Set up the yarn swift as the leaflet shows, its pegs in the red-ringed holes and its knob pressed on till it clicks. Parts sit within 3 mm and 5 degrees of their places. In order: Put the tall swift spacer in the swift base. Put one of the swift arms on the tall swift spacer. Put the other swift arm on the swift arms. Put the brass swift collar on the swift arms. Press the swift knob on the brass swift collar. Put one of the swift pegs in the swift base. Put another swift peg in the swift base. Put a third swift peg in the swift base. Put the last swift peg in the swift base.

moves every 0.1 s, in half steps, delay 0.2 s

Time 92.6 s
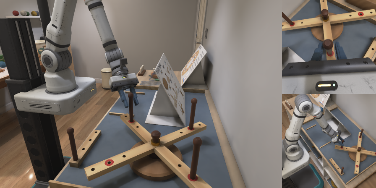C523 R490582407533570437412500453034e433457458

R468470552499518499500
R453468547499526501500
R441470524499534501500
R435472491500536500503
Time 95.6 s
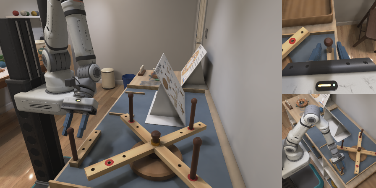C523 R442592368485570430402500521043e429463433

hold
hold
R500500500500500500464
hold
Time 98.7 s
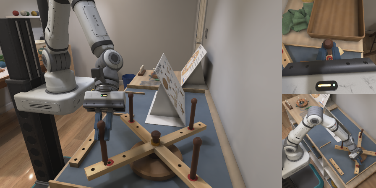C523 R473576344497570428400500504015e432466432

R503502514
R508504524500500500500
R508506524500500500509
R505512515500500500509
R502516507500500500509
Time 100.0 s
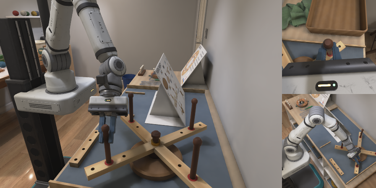C523 R474582349497570429400500504016e436468431

hold
hold
hold
R500500500500500500518
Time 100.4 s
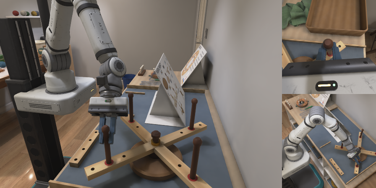C523 R474582349497570429400500503016e436468431

hold
hold
hold
hold
hold
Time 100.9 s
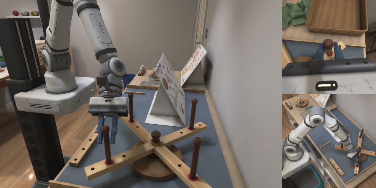C523 R474582349497570429400500504030e436468431

R499490507
R501474520
R503460538
R503454555
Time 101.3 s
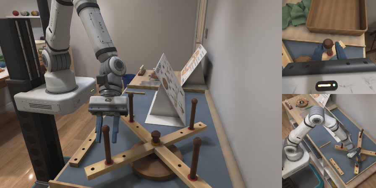C523 R474581350497570429400500504034e436467432

R502454571
R500454582
R497450579500500500526
R495444564
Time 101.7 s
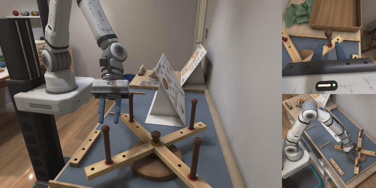C523 R475571362497570428400500503034e431461441

R498444542
R505452527
R509468514
hold
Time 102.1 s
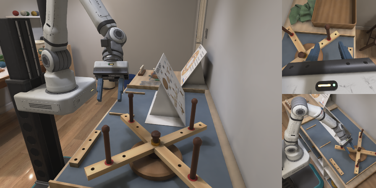C523 R474560375497570428400500503057e422454454

hold
R500500500
hold
hold
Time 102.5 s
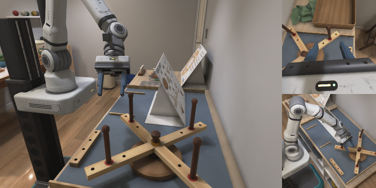C523 R475557376497570428400500503060e420453456

hold
hold
hold
hold
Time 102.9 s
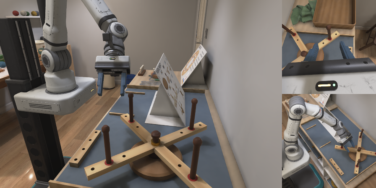C523 R475557376497570428400500503060e420453456

hold
hold
hold
hold
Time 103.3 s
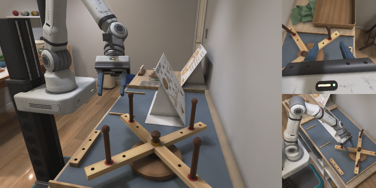C523 R475557376497570428400500503060e420453456

done
